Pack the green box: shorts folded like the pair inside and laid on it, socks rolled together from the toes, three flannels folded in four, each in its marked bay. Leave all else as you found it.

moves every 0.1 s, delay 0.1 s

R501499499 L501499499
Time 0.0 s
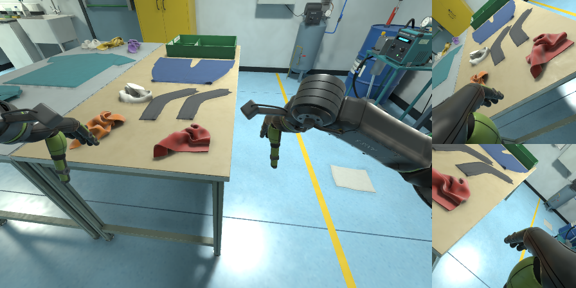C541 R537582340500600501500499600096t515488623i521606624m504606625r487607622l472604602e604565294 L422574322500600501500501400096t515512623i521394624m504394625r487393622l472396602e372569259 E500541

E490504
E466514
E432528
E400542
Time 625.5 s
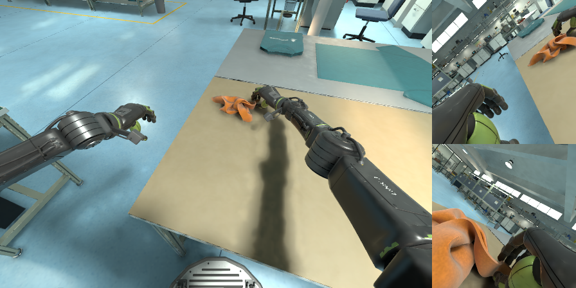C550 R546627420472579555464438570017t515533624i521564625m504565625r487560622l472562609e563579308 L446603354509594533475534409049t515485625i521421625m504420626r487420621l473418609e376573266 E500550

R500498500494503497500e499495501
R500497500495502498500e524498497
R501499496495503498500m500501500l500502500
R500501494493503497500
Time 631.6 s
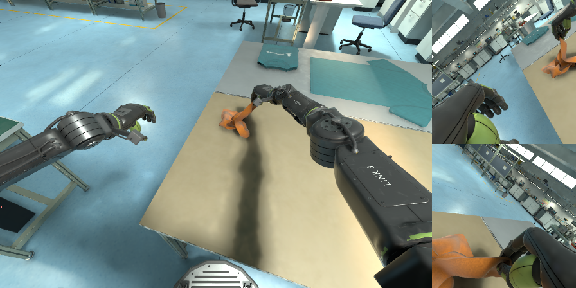C550 R545629418489594532469466589000t516548621i520558626m504554624r487550622l473553609e563571310 L446603354509594533475534409049t515485625i521421625m504420626r487420621l473418609e377573266 E500550

R505490488504498502500
R508489485505498502500
R506489485506498503500
R505486483507497503500
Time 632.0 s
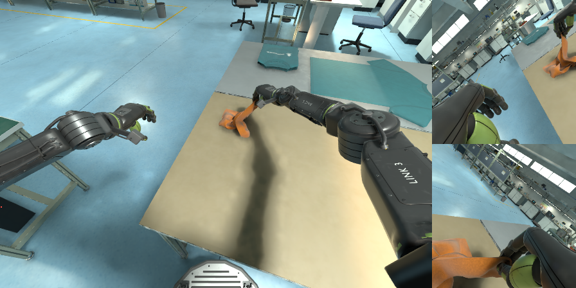C550 R547627416486592536468461586000t516548621i520558626m504554624r487550622l473553609e577565308 L446603354509594533475534409049t515485625i521421625m504420626r487420621l473418609e377573266 E500550

R507482478509496504500
R509479476511495505500
R510478475511495506500
R507477478508497504500
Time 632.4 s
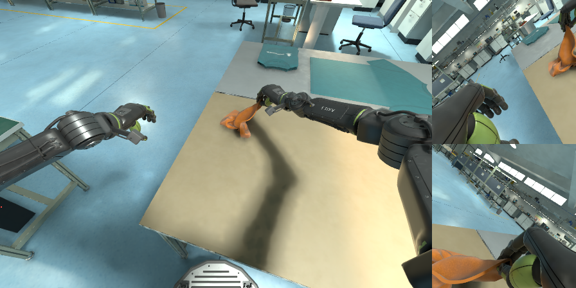C550 R549621409481587546466450580000t516548621i520558626m504553624r487550622l473553609e595564301 L446603354509594533475534409049t515485625i521421625m504420626r487420621l473418609e377573266 E500550

R503478483503501501500
R500479485500503500500
R500478484498504499500e503452500
R501475481497505499500
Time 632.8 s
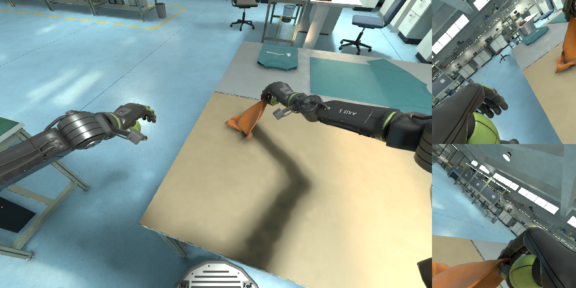C550 R551611401477581553467442575000t516548621i520558626m504553624r487550622l473553609e604557296 L446603354509594533475534409049t515485625i521421625m504420626r487420621l473418609e376573266 E500550

R502471479497506499500
R503472478496507499500e501460493
R500474479496506499500e501466491
R496478479495503498500e499470492
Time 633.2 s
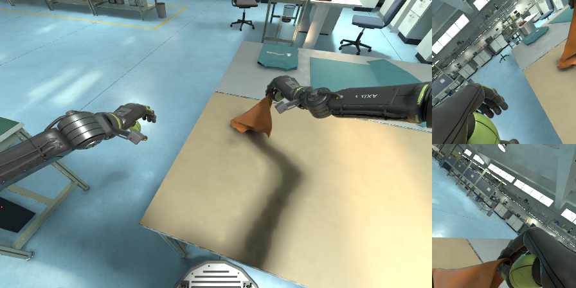C550 R552600392482584552474446580000t516548621i520558626m504554624r487550622l473553609e605537293 L446603354509594533475534409049t515485625i521421625m504420626r487420621l473418609e376573266 E500550

R493479480495502498500e497473493
R493480481495502498500e496473492
R493480480495501499500e496475492
R493479480496501499500e496476491
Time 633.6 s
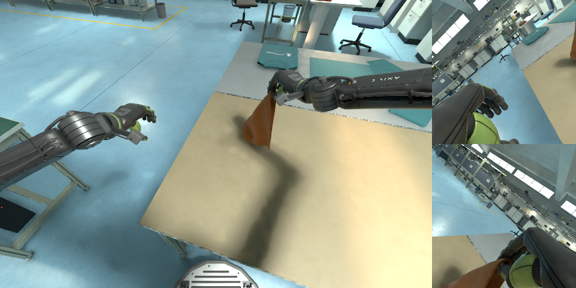C550 R550592385486587547476451584000t516548621i520558626m504554624r487550622l473553609e605525290 L446603354509594533475534409049t515485625i521421625m504420626r487420621l473418609e376573266 E500550

R493479480496502499500e496477490
R493480480495502498500e495478490
R494480480495502498500e494478490
R493480480495502499500e495479489 L500499499
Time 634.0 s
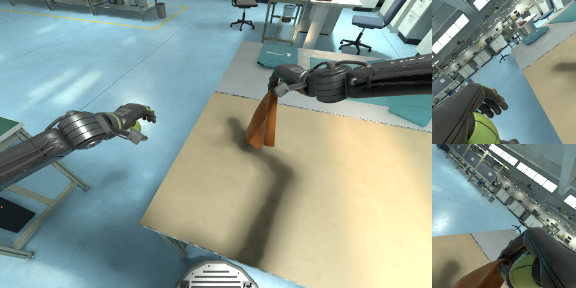C550 R546583375489591541477458588000t516548621i520558626m504554624r487550622l473553609e604515285 L446603354509594533475534409049t515485625i521421625m504420626r487420621l473418609e376573266 E500550

R491481478495502499500e497483489
R488483476495501499500e498487491
R486484475494501499500e499491492
R485484475494501498500e500494494
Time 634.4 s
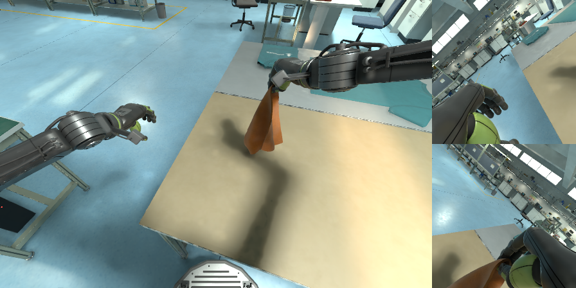C550 R543576366492593535479464591000t516548621i520558626m504554624r487550622l473553609e604508280 L446604354509594533475534409049t515485625i521421625m504420626r487420621l473418609e377573266 E500550

R485485474494501498500e501497496
R485484474494501499500e503499497
R486484474494501499500m501492496e503502499
R486484474494501499500e502503501
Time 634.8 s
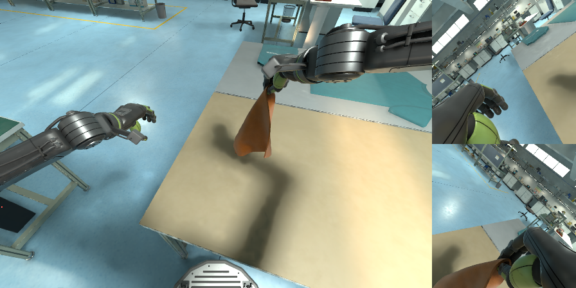C550 R536570355494596526480473594000t516548621i520558626m504554624r487550622l473553609e605506277 L446604354509594533475534409049t515485625i521421625m504420626r487420621l473418609e377573266 E500550

R489488480495501499500e500503502
hold
hold
hold
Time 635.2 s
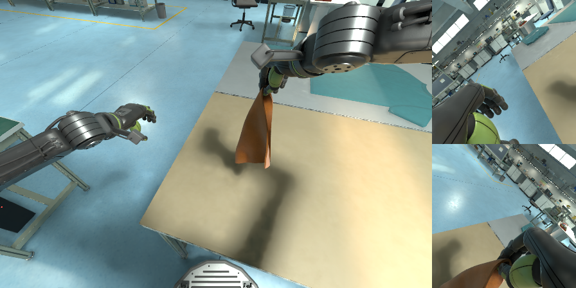C550 R532565347496598520481479596000t516548621i520558626m504554624r487550622l473553609e605507278 L446603354509594533475534409049t515485625i521421625m504420626r487420621l473418609e377573266 E500550

hold
hold
hold
hold
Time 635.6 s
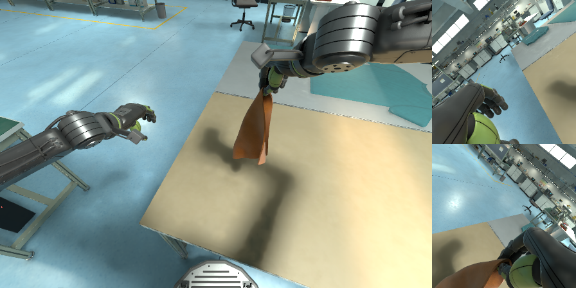C550 R532565348496598520481479596000t516548621i520558626m504554624r487550622l473553609e605507278 L446603354509594533475534409049t515485625i521421625m504420626r487420621l473418609e377573266 E500550

hold
hold
hold
hold
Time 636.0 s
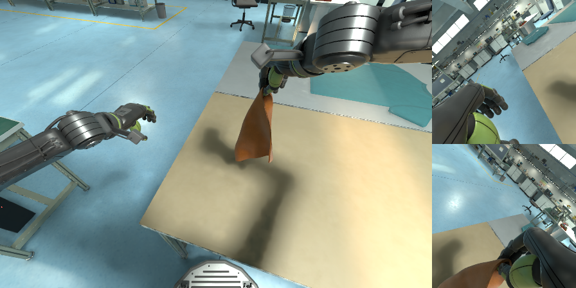C550 R532565348496598520481479596000t516548621i520558626m504554624r487550622l473553609e605507278 L446603354509594533475534409049t515485625i521421625m504420626r487420621l473418609e377573266 E500550

hold
hold
hold
hold
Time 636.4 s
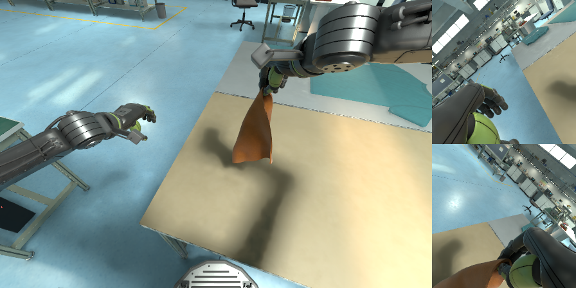C550 R532565348496598520481479596000t516548621i520558626m504554624r487550622l473553609e605507278 L446603354509594533475534409049t515485625i521421625m504420626r487420621l473418609e377573266 E500550

hold
hold
hold
hold
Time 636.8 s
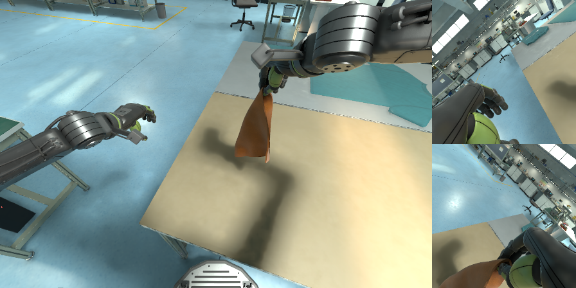C550 R532565348496598520481479596000t516548621i520558626m504554624r487550622l473553609e605507278 L446603354509594533475534409049t515485625i521421625m504420626r487420621l473418609e377573266 E500550

hold
hold
hold
hold
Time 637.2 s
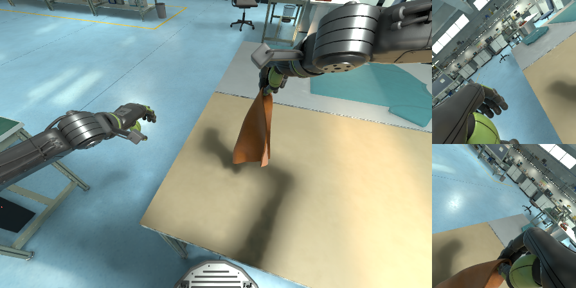C550 R532565348496598520481479596000t516548621i520558626m504554624r487550622l473553609e605507278 L446603354509594533475534409049t515485625i521421625m504420626r487420621l473418609e377573266 E500550

hold
hold
hold
hold
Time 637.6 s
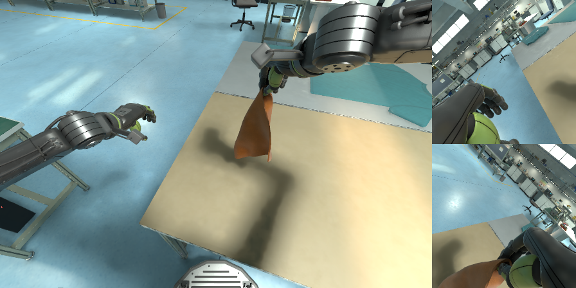C550 R532565348496598520481479596000t516548621i520558626m504554624r487550622l473553609e605507278 L446603354509594533475534409049t515485625i521421625m504420626r487420621l473418609e377573266 E500550

hold
hold
hold
hold
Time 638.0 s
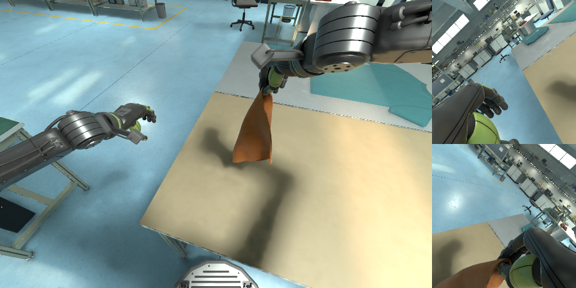C550 R532565348496598520481479596000t516548621i520558626m504554624r487550622l473553609e605507278 L446603354509594533475534409049t515485625i521421625m504420626r487420621l473418609e377573266 E500550

hold
hold
hold
hold
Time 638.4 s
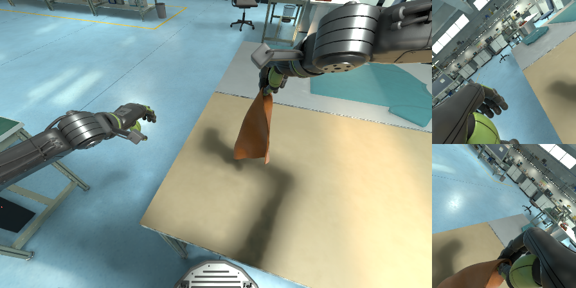C550 R532565348496598520481479596000t516548621i520558626m504554624r487550622l473553609e605507278 L446603354509594533475534409049t515485625i521421625m504420626r487420621l473418609e377573266 E500550

hold
hold
hold
hold
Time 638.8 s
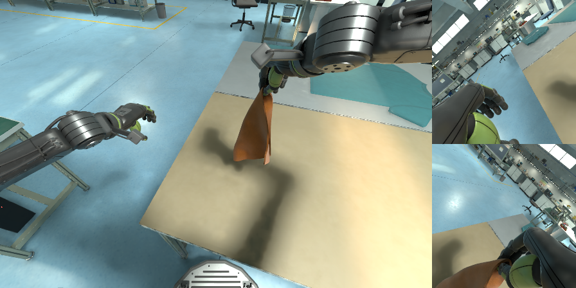C550 R532565348496598520481479596000t516548621i520558626m504554624r487550622l473553609e605507278 L446603354509594533475534409049t515485625i521421625m504420626r487420621l473418609e377573266 E500550

hold
hold
hold
hold
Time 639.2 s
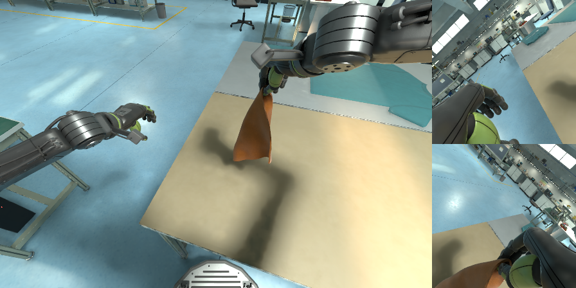C550 R532565348496598520481479596000t516548621i520558626m504554624r487550622l473553609e605507278 L446603354509594533475534409049t515485625i521421625m504420626r487420621l473418609e377573266 E500550

hold
hold
hold
hold
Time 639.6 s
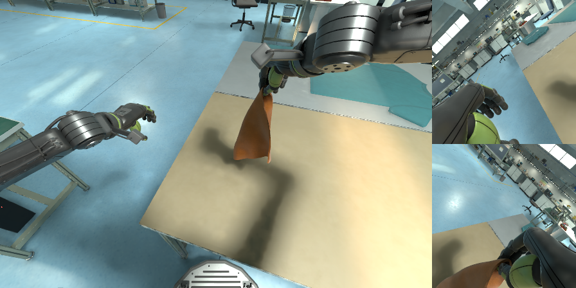C550 R532565348496598520481479596000t516548621i520558626m504554624r487550622l473553609e605507278 L446603354509594533475534409049t515485625i521421625m504420626r487420621l473418609e377573266 E500550

B500499499
B495492491
B487480475
B478467459
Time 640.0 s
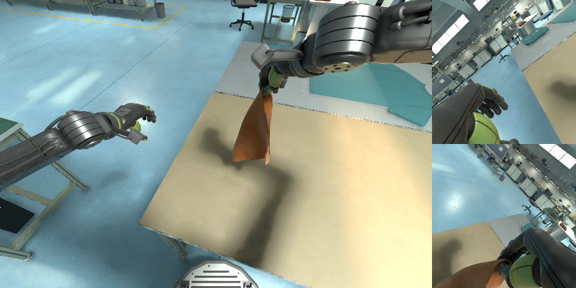C550 R532565347496598520481480596000t516548621i520558626m504554624r487550622l473553609e606507277 L446604354509594533476534409049t515485625i521421625m504420626r487420621l473418609e378573265 E500550

B473459448
B471456445
B473459449
B479468461
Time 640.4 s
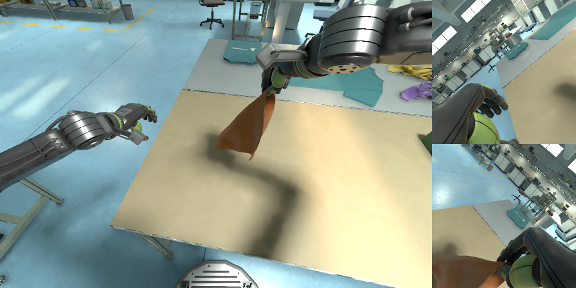C550 R533565347495598520481479596000t516548621i520558626m504554624r487550622l473553609e606508276 L447603353509594533475534409049t515485625i521421625m504420626r487420621l473418609e376573266 E500550

B487481477
B495493491
B500494499
B501485499
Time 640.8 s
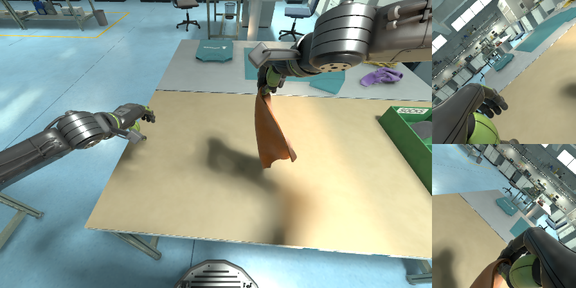C550 R530565348495598521481479596000t516548621i520558626m504554624r487550622l473553609e602507280 L444603355508594533475534409049t515485625i521421625m504420626r487420621l473418609e374573267 E500550

B500474497
B498465494
B497457493
B497450493
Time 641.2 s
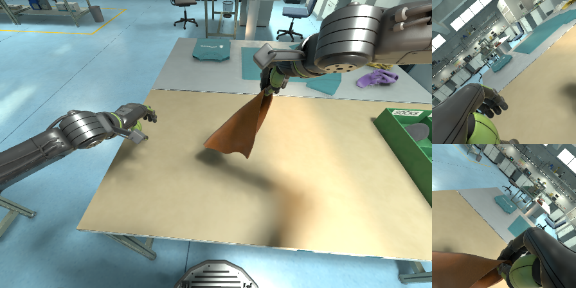C550 R533565347497598520480480596000t516548621i520558626m504554624r487550622l473553609e612508276 L447604354510594533476534409049t515485625i521421625m504420626r487420621l473418609e382573266 E500550

B497445493
B497442492
B497439491
B497437491
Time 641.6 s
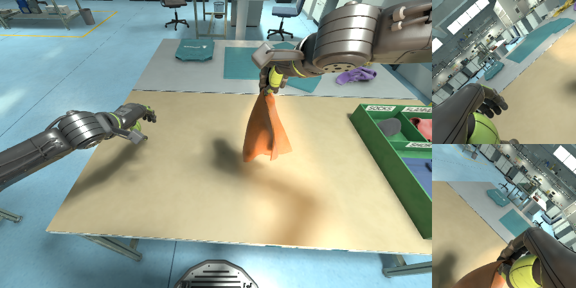C550 R532565348496598520481479596000t516548621i520558626m504554624r487550622l473553609e609507277 L446603354509594533475534409049t515485625i521421625m504420626r487420621l473418609e380573267 E500550

B497436491
B497438491
B497441491
B497445491
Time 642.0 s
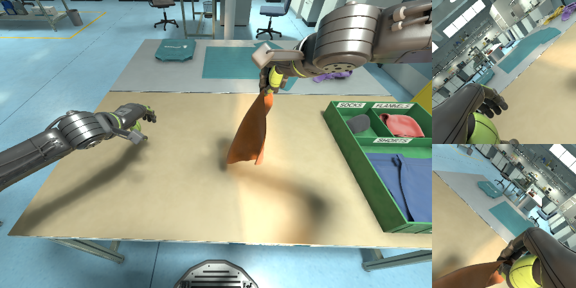C550 R532565348496598520481479596000t516548621i520558626m504554624r487550622l473553609e608507277 L446603354509594533475534409049t515485625i521421625m504420626r487420621l473418609e380573266 E500550

B497450492
B498456494
B498463495
B499472496
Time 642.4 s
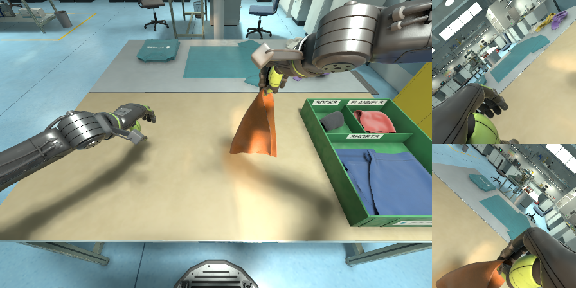C550 R532565348496598520481479596000t516548621i520558626m504554624r487550622l473553609e604507278 L446603354509594533475534409049t515485625i521421625m504420626r487420621l473418609e376573266 E500550

B499481497
B500491499
hold
hold
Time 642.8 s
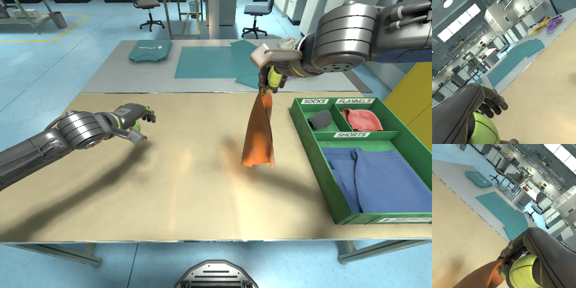C550 R531565348496598520481479596000t516548621i520558626m504554624r487550622l473553609e603507278 L445603354509594533475534409049t515485625i521421625m504420626r487420621l473418609e375573266 E500550

hold
R502499498
hold
hold
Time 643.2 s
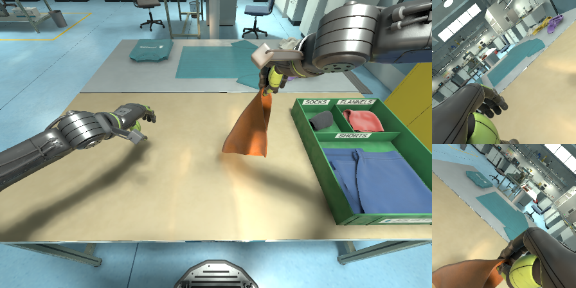C550 R532565348496598520481479596000t516548621i520558626m504554624r487550622l473553609e606507278 L446604354509594533476534409049t515485625i521421625m504420626r487420621l473418609e377573266 E500550

hold
hold
hold
hold
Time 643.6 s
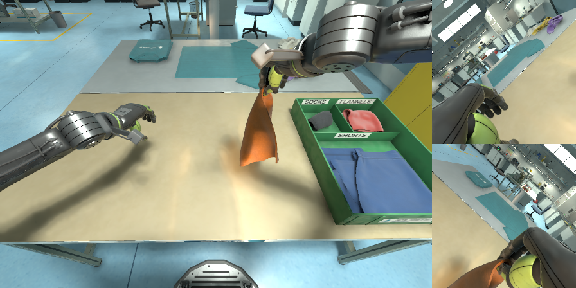C550 R532565347496598520481479596000t516548621i520558626m504554624r487550622l473553609e605507278 L446603354509594533475534409049t515485625i521421625m504420626r487420621l473418609e376573266 E500550

hold
hold
hold
hold
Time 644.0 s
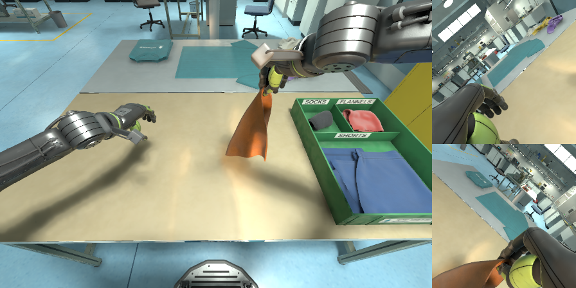C550 R532565347496598520481479596000t516548621i520558626m504554624r487550622l473553609e605507278 L446603354509594533475534409049t515485625i521421625m504420626r487420621l473418609e377573266 E500550

hold
hold
hold
hold
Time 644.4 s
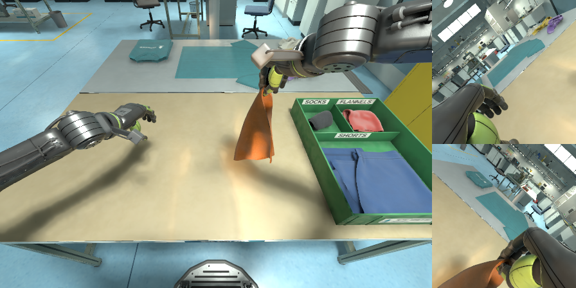C550 R532565347496598520481479596000t516548621i520558626m504554624r487550622l473553609e605507278 L446603354509594533475534409049t515485625i521421625m504420626r487420621l473418609e377573266 E500550

hold
hold
hold
hold
